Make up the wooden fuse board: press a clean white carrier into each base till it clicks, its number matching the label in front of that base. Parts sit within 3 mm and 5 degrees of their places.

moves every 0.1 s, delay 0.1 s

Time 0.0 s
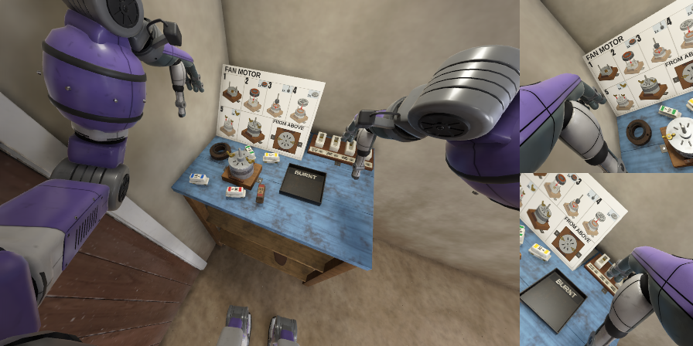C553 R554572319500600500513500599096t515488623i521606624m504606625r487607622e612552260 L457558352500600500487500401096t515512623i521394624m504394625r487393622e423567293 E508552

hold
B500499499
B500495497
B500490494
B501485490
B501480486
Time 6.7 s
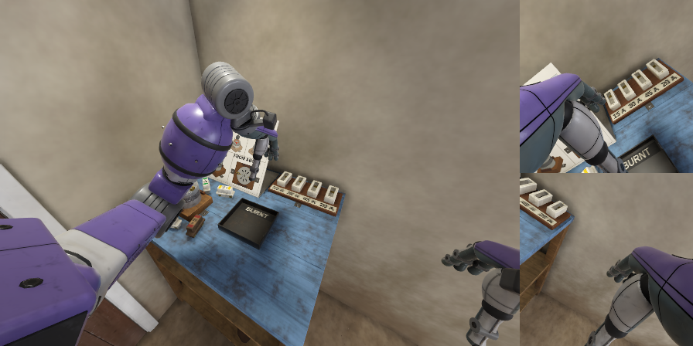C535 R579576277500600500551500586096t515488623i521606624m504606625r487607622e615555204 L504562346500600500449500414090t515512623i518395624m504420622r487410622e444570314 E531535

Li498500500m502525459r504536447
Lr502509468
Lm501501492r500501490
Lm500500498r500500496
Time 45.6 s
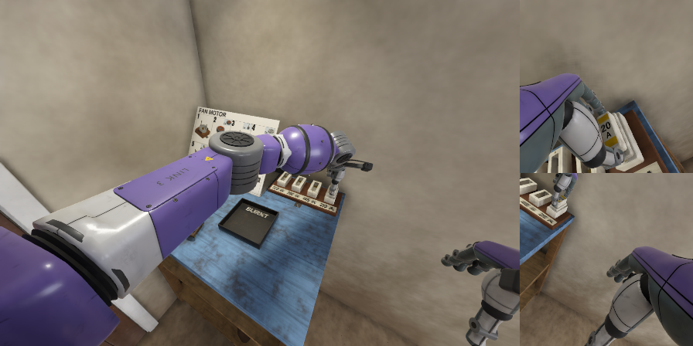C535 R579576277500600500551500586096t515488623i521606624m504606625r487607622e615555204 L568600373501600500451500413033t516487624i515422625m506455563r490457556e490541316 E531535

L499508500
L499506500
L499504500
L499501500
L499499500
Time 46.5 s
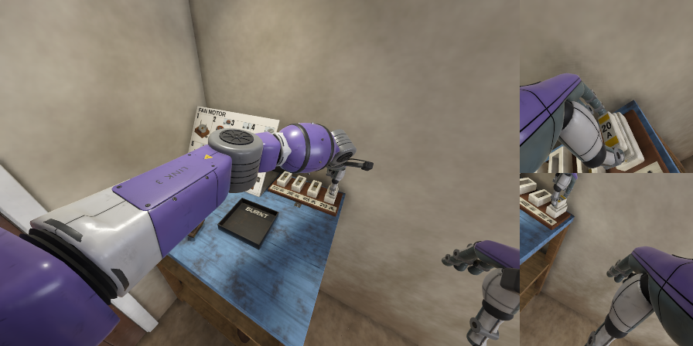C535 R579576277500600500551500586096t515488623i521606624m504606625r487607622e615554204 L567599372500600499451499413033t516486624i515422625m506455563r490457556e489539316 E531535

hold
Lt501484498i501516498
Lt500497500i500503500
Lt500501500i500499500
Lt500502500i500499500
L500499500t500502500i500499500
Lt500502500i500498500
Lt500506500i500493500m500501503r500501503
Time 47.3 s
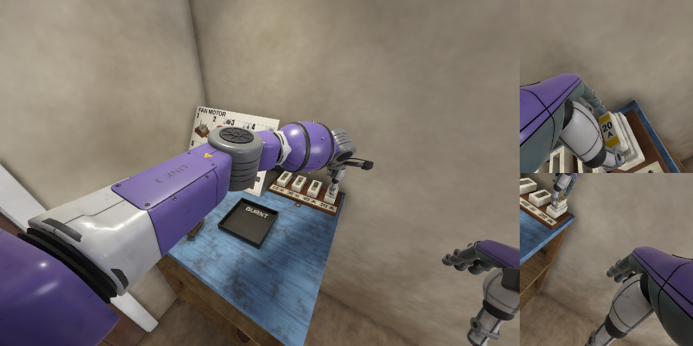C535 R579576277500600500551500586096t515488623i521606624m504606625r487607622e615555204 L567599372500600499452499413037t516489624i515419626m506455563r490457556e489539316 E531535

Lt499505500m500502507r500502506
Li500496500m500501508r500503507
Lt499501500m500501507r500501506
L500496500m500500505r500500504
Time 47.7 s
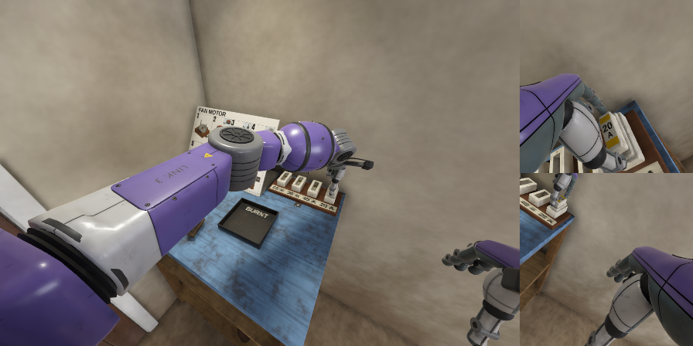C535 R579576277500600500551500586096t515488623i521606624m504606625r487607622e615555204 L567599372500600499452499412045t515494624i515413626m506457570r490460562e489539316 E531535

L500486500r500500503
L496477499500499500500
L486476497500497500500m500500501
L473480496500494500500
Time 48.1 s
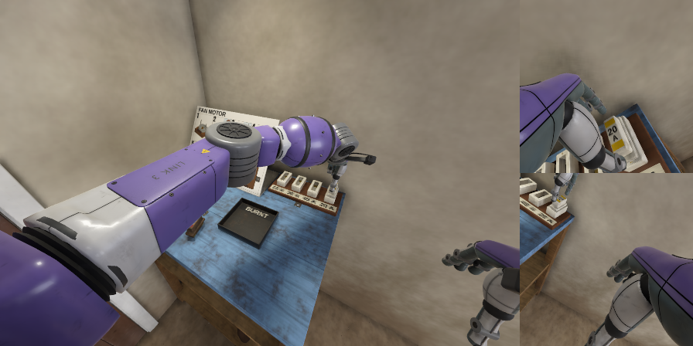C535 R579576277500600500551500586096t515488623i521606624m504606625r487607622e615555204 L566592372500600499452499412044t515494624i515413626m506457573r490460566e485535318 E531535

L457487494500491500500
L447493491500490500500e446486513
L443498490499490500500e444489509
L444500489499490500500e446492504
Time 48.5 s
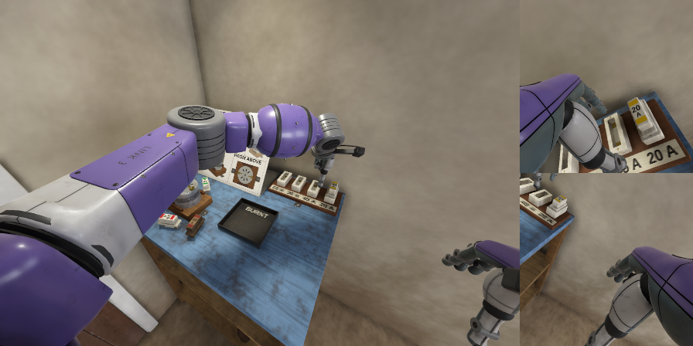C535 R579576277500600500551500586096t515488623i521606624m504606625r487607622e615555204 L548587369501600500464500407044t515494624i515413626m506457574r490460566e464529323 E531535

L443502490499490501500
L443501490499490501500
L442502490499489501500
L444500490499489500500
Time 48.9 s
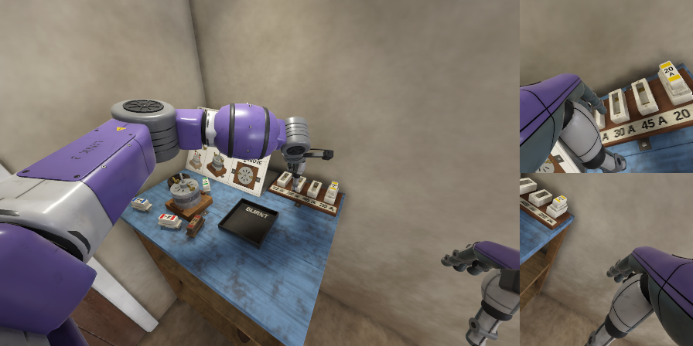C535 R579577277500600500551500586096t515488623i521606624m504606625r487607622e615555204 L525588364501600500477500403044t515494624i515413626m506457574r490460566e443529322 E531535

L444500490499490500500e455499489
L443501491499490501500e453499485
L442502492499489501500e454502482
L442500495500489501500e457503480
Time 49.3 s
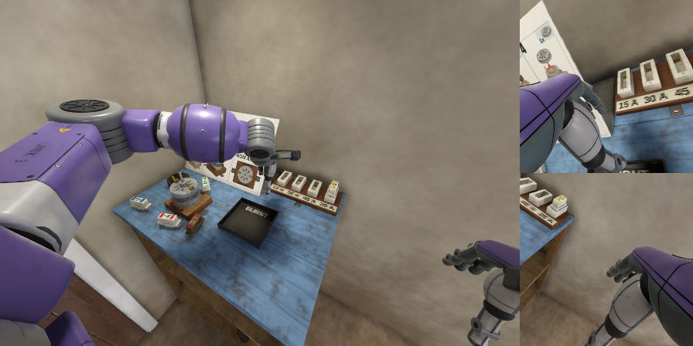C535 R579576277500600500551500586096t515488623i521606624m504606625r487607622e615554204 L502587360501600500492500400044t515494624i515413626m506457574r490460566e424529316 E531535

L442502498499490501500e457503477
L442501503499490501500
L443499510500489500500
L445501517500489500500
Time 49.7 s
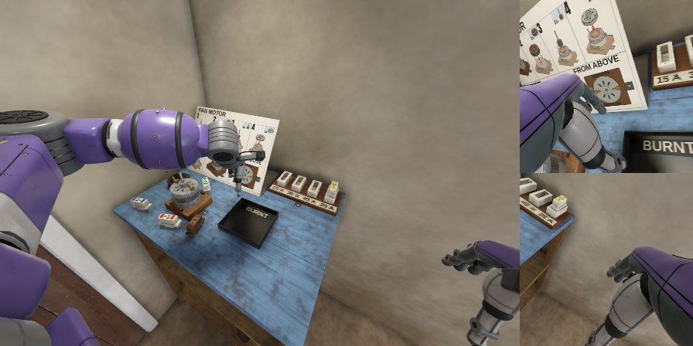C535 R579576277500600500551500586096t515488623i521606624m504606625r487607622e615555204 L478588360501600500507500400044t515494624i515413626m506457574r490460566e407531305 E531535

L451501525500490500500
L456501533500490501500
L459501539500489501500
L462505540500490501500
